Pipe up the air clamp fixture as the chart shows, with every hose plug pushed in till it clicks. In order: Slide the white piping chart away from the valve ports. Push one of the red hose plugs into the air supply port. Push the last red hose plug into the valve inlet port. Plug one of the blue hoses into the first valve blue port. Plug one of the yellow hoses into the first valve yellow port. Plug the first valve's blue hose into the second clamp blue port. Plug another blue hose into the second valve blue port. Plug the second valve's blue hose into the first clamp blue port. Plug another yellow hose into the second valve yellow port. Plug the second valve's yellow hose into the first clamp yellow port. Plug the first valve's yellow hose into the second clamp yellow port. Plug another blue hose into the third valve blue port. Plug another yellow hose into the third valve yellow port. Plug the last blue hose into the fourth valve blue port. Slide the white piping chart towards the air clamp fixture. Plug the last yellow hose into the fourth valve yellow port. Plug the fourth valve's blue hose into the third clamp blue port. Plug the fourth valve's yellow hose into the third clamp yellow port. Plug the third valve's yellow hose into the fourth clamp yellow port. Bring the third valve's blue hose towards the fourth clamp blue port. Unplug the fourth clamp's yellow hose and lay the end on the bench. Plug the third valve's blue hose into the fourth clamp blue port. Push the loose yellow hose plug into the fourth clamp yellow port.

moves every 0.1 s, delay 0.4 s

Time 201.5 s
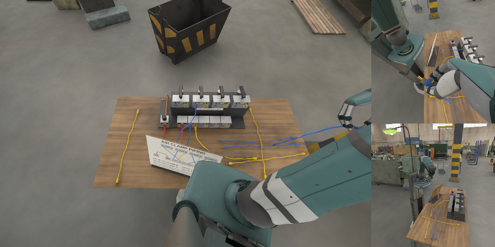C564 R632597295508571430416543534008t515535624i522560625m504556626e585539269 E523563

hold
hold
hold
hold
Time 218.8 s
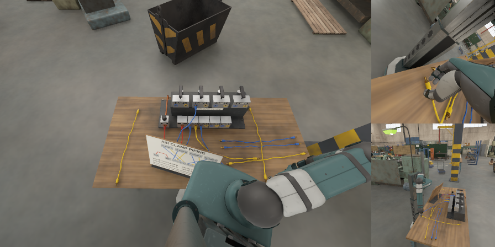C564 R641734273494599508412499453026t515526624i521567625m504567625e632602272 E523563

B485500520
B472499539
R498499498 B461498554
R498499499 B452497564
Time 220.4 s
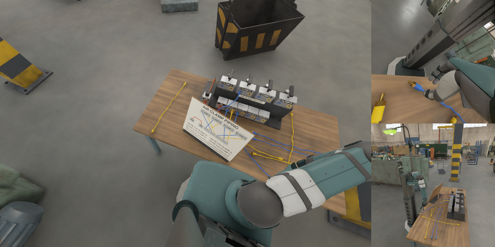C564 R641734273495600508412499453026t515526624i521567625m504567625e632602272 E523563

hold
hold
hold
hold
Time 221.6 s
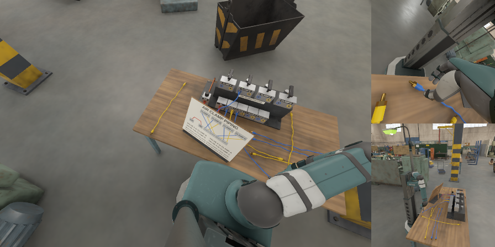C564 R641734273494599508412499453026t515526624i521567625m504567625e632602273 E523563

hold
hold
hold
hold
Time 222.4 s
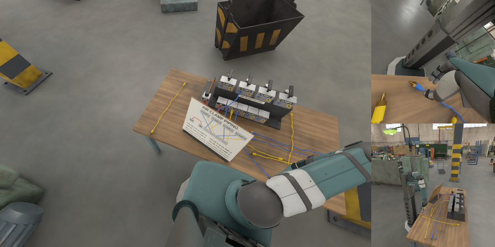C564 R641734273494599508412499453026t515526624i521567625m504567625e632602273 E523563

hold
hold
hold
hold
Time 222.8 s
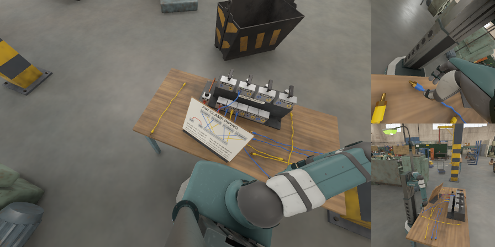C564 R641734273494599508412499453026t515526624i521567625m504567625e632602272 E523563

hold
R501507500t500499500i500501500m500501500
R502514499
R502520499500501500500
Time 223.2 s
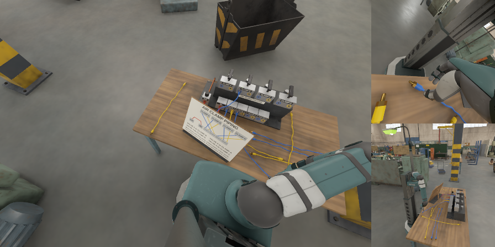C564 R641734273494599508412499453026t515526624i521567625m504567625e632602272 E523563

R502521499
R501519499
R500514500
R500507500
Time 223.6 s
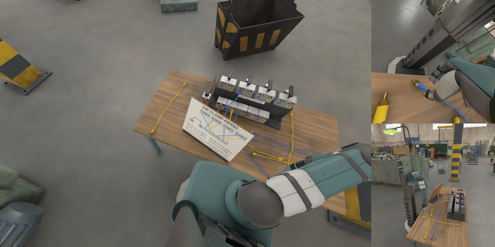C564 R641739273494599508411499454027t515525624i521568625m504568625e632607272 E523563

hold
hold
hold
hold
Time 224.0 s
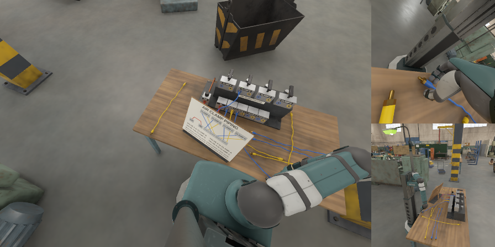C564 R642745273494599508411499454028t515525624i521568625m504568625e633613272 E523563

hold
hold
Rm500499500
Rt500504500i500496500m500495500
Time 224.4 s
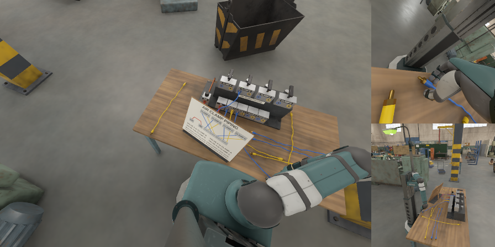C564 R642745273494600508411499454028t515525624i521568625m504568625e633613272 E523563

hold
Rm500495500
Rt500503500i500495500m500495500
Rt500503500i500495500m500495500
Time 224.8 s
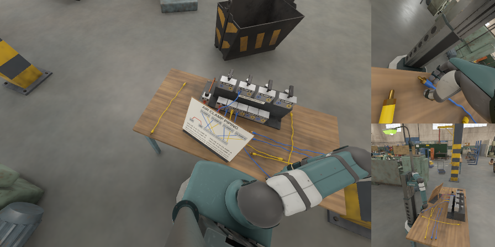C564 R642745273494600508411499454027t515526624i521568625m504567625e633613273 E523563

R501503500t500503500i500494500m500495500
Rt500503500i500493499m500495500
Rt500503500i500493499m500495500
Rt500499500i499492499m500500499
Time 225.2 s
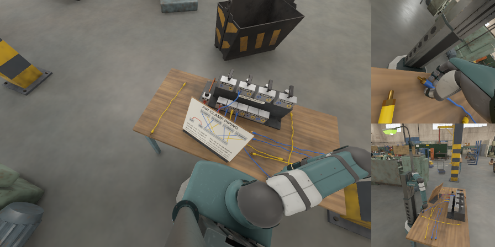C564 R642745273494600508411498454018t515530624i521566626m504560625e633613272 E523563

Rm500501500
Ri500497500
Rt501510498i500495498m500496499
Rt502519494i499489495m500492497
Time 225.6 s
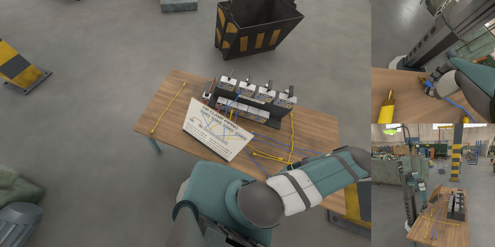C564 R642745273494600508411498454012t515532624i521560626m504556626e633613273 E523563

Rt502524492i499485494m500491496
R501496499
R501485500t502522492
R500468502503497499500i499485494m501491496
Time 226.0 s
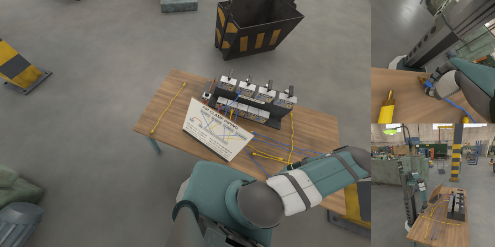C564 R642745273494600508411498454009t516533624i521559625m504556625e633613272 E523563

R498452506506492497500t502522491
R496442511511486495500
R495438516514479494500
R494438518516476493500
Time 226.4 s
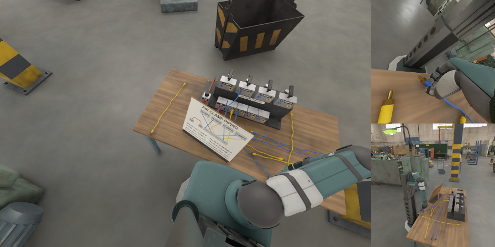C564 R641739273495599510412500453008t515534624i521558625m504556625e632606272 E523563

R494439518515475492500
R495444516514476493500
R497453514511479494500
R498464511508484495500
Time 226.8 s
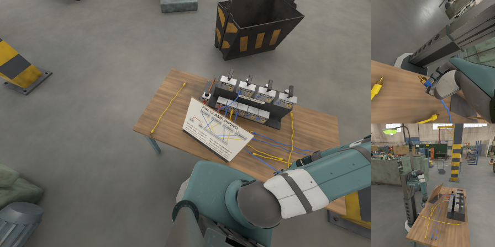C564 R640714280499596527428518433008t515534624i521559625m504555625e624577273 E523563

R499475507505489497500
R500486504503493499500
R501494501
hold
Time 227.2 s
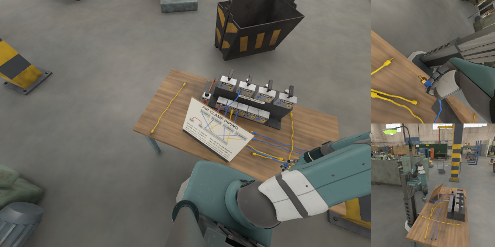C564 R638693287498590543453537419008t515534624i521559625m504555625e610557271 E523563

hold
hold
hold
B501500501
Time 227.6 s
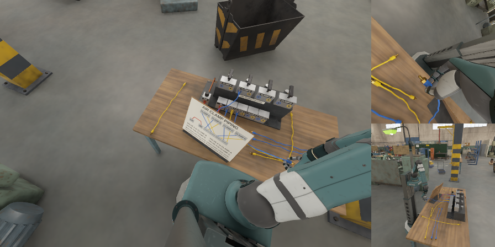C564 R638689288496589545459539418008t515534624i521559625m504556625e608554270 E523563

B505500509
B512500523
B521501541
R499501503 B529502558
B535503571
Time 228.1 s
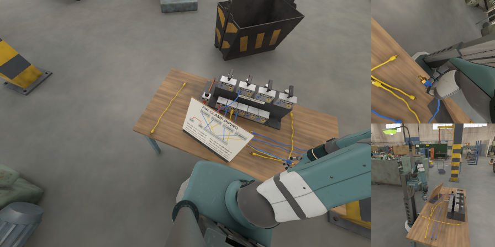C564 R638689288496589545459539418008t515534624i521559625m504556625e608554270 E523563

R499500502 B539503579
B541504582
B542504583
B541504580
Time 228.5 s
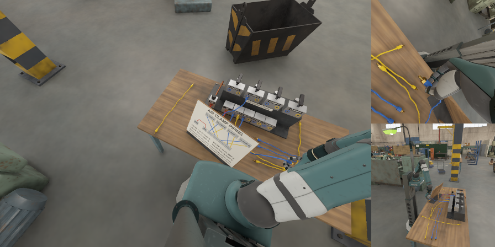C564 R637690288496589545459539418008t515534624i521559625m504556625e608554270 E523563

B538504572
B532503562
B525503547
B517502532
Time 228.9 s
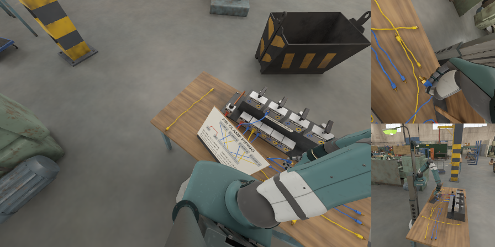C564 R637690288496589545459539418008t515534624i521559625m504556625e608554270 E523563

B509502514
R501499497
hold
hold
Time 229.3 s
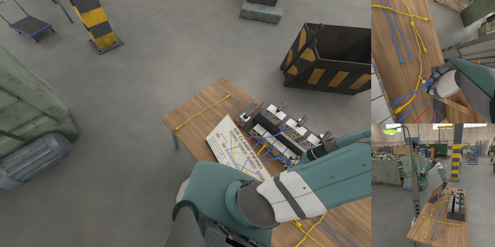C564 R637690288496589544459539418008t515534624i521559625m504556625e608554270 E523563

hold
hold
B500500500 E495500
E475500
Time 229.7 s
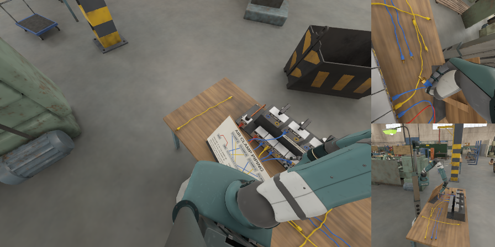C564 R638689288496589545459539418008t515534624i521559625m504556625e608554270 E523563

E444500
E409500
E382500
E366500
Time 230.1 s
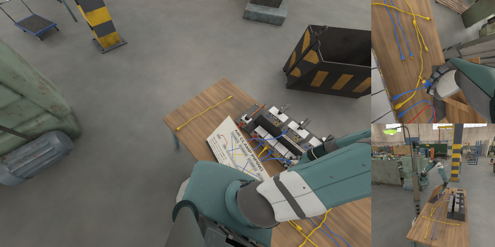C564 R636689291495589545461539417008t515534624i521559625m504556625e607554273 E522563

E366500
E382500
E411500
hold
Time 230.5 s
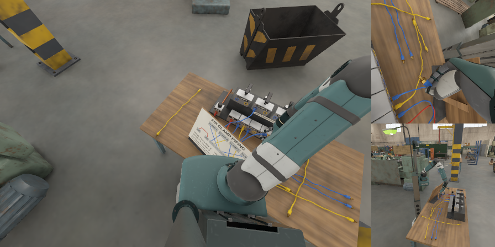C564 R599689342477589538499539408008t515534624i521559625m504556625e580554313 E497563

hold
hold
hold
hold
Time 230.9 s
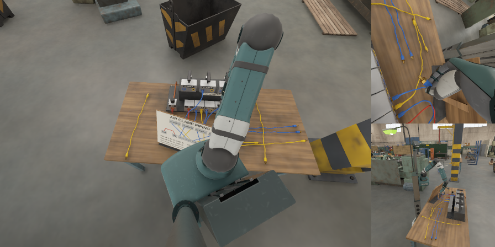C564 R545689373463589525537539416008t515534624i521559625m504556625e540554339 E473563

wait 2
R492501504501496501500
R483502509501491501500
R471503515502485502500
R462504520503480503500
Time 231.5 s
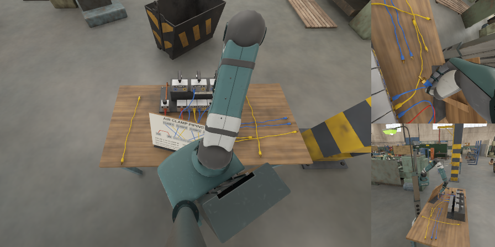C564 R541689374462589524540539417008t515534624i521559625m504556625e536554340 E471563

R454505525503475503500
R451506527503474504500
R449506528503474504500
R450506528504474504500
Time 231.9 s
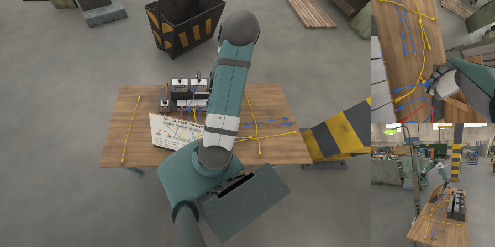C564 R531690378457588519552542425008t515534624i521559625m504556625e529556342 E471563

R449506528504475504500
R450506528503476504500
R451506528503477504500
R457508528503480503500
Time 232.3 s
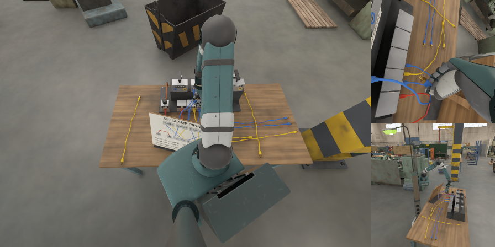C564 R509693389448585505573547450008t515534624i521559625m504555625e517562347 E471563

R471514526502487502500
R486520523501494501500
R497519518501499501500
R501514513
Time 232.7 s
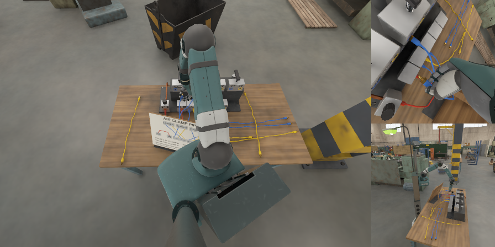C564 R487695399444582489582553479008t516534624i521559625m504555625e505571351 E471563

R502507506
R501502502
hold
hold
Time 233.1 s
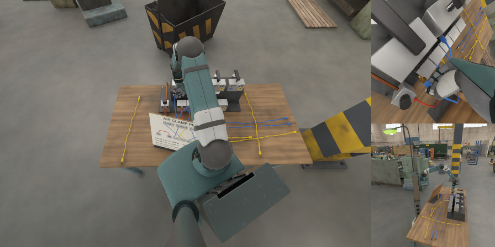C564 R481703407444582485583554487008t516534624i521559625m504555625e503581355 E471563

hold
hold
hold
R500501501504499501500
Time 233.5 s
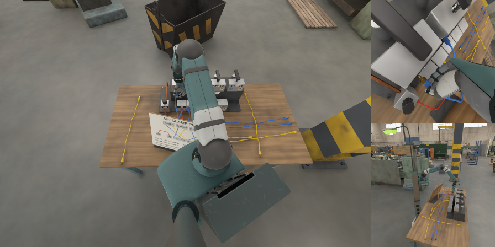C564 R481704409444582486583554487008t516534624i521559625m504555625e503582356 E471563

R499502503507497502500
R498501506509497503500
R498501509508497503500
R499500509505498502500
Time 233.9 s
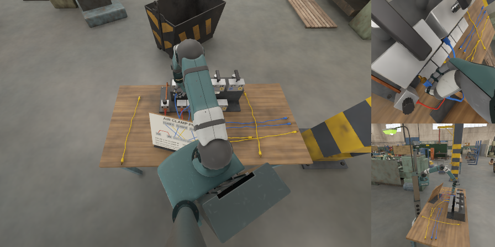C564 R481704409444582486583555487008t516534624i521559625m504555625e503581356 E471563

R500500508
R500500508
R500500507
R500500505
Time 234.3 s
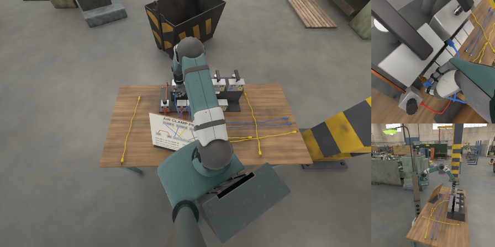C564 R480704412442581492581558497008t516534624i521559625m504555625e503580355 E471563

hold
hold
hold
hold
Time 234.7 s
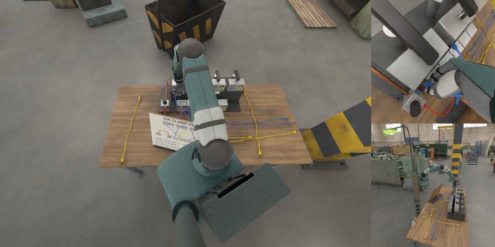C564 R480704415441581493581559498008t515534624i521558625m504555625e503581356 E471563

R500498503
R500497504
R500497504
R499497505
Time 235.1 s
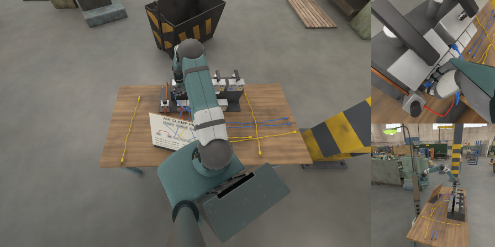C564 R480705415441581493581559498008t515534624i521558625m504555625e503581356 E471563

R499497506
R499497507
R500498505
hold
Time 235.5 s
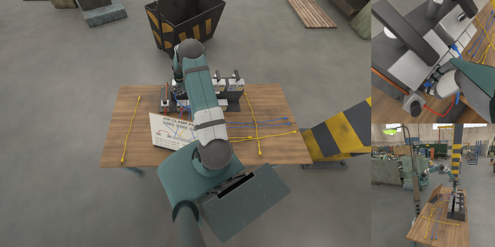C564 R480704415441581493581559498008t515534624i520559625m504555625e503581356 E471563

hold
hold
hold
hold
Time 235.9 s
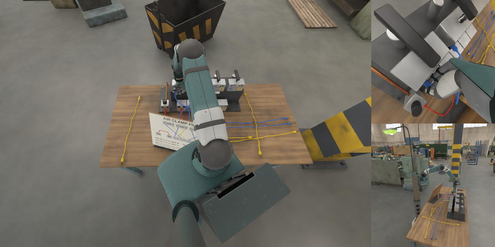C564 R480703416441581492581559498008t515534624i520559625m504555625e504582356 E471563

hold
hold
hold
R500500501500500500500
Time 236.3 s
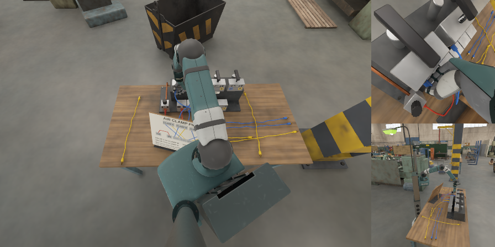C564 R480703416441581492581559498008t515534624i520559625m504555625e504582356 E471563

hold
hold
hold
R500500500
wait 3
R500500500
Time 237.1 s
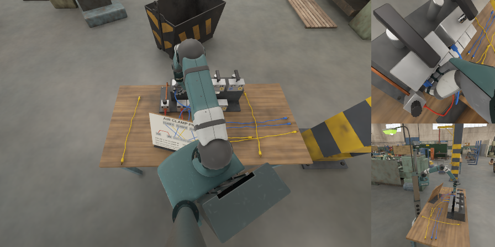C564 R480704415441581492581559498008t515534624i520559625m504555625e504581356 E471563

hold
hold
hold
hold
Rt502517494i500489496m500496498
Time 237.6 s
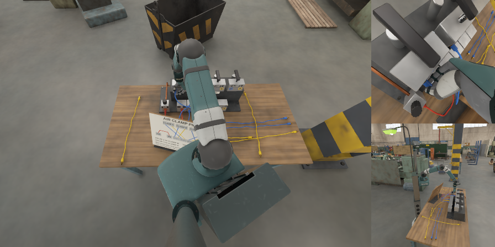C564 R480704415441581492581559498008t515534624i520558625m504555625e504581356 E471563

Rt500504499i500499499m500504500
Rt500494500i500507500m500511500
Rt500492501i500508500m500511500
Rt500492501i500507500m500509500
Rt500496500i500504500m500503500
Rt500499500i500501500
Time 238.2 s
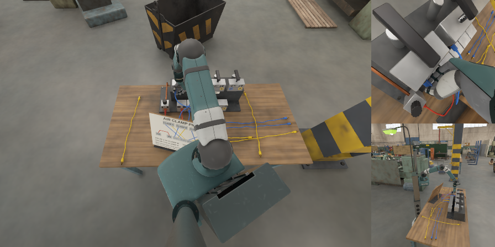C564 R480704415441581492581559498012t515533624i521561625m504559625e504581356 E471563

Ri500499500
R500500501503502501500
R500500501506503501500
R500500500508504502500
R500501498507504502500
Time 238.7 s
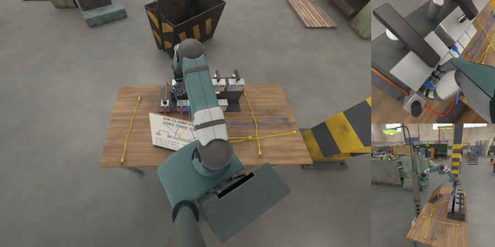C564 R480704415441581492581559498026t515526624i521568625m504567625e504581356 E471563

R500501498505503501500
hold
hold
hold
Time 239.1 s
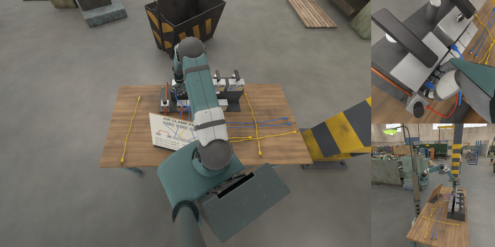C564 R480704416440580502580560499026t515526624i521567625m504567625e504578355 E471563

Rt500505500i500496500m500496500
hold
Rt500505500i500495500m500496500
Rt500505500i500495500m500496500
Rt500504500i500495500m500496500
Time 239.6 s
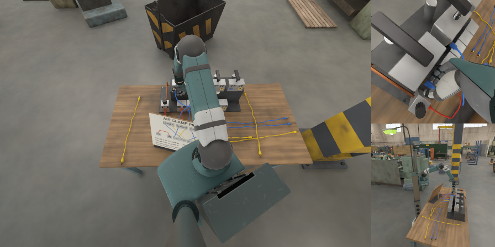C564 R480704416439579505579561499025t515526624i521567625m504567625e504577354 E471563

Rt500505500i500501500m500496500
Rt499500500m500495500
Rm500495500
Rt500508497i500493498m500498499
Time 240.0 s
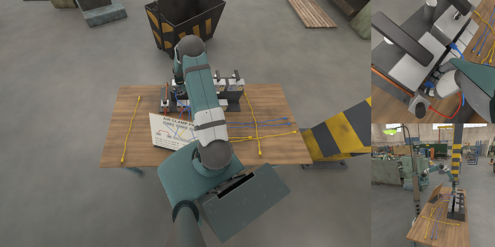C564 R480704416439579505579561499014t515533625i521562626m504562625e504577354 E471563

Rt502518494i500487496m500496497
Rt503526490i499483494m500494496
Rt503524491
R500500501
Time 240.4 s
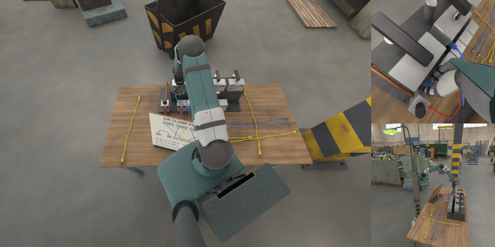C564 R480704416439579505579561499013t515533625i521563626m504558626e504577354 E471563

R500500503498500500500
R500499505497500499500
R500499507497500499500
R499498508
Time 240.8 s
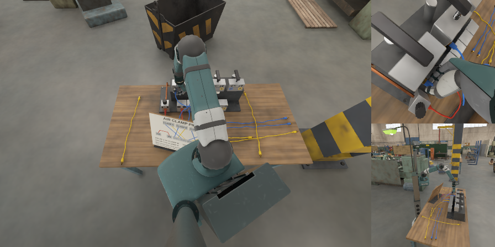C564 R480704416439579505579561499009t515536624i520560625m504558625e504577354 E471563

R499498510
R498499511
R498499512
R498498512
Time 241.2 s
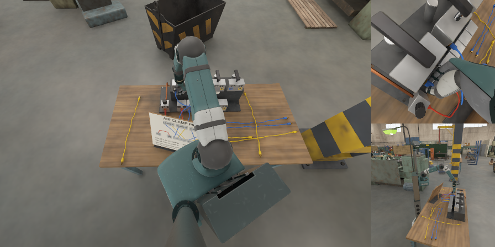C564 R480704417440580502580560497009t513536624i520560625m503559625e504580356 E471563

R498497512
hold
hold
R498499508501499500500
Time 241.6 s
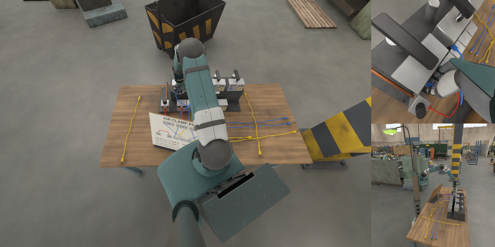C564 R480704418440580501580560496009t511537624i520561625m503560625e504581357 E471563

hold
hold
R499499505
R499499502501500500500
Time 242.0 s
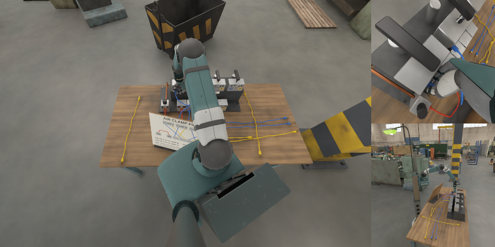C564 R480703419440580501580560496009t511537624i520561625m503560625e504581356 E471563

R500500500500500500500
R500500498
hold
hold
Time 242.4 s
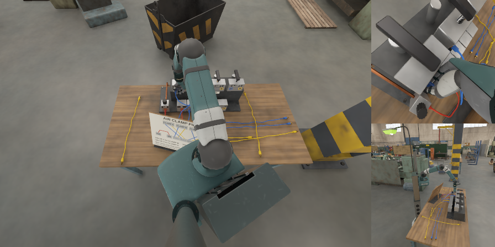C564 R480703419440580501580560497009t512537624i520561625m503560625e504581356 E471563

hold
Rt504515494i500489496m501496498
Rt503501499i500499499m501503500
Rt502491500i501505500m500507500
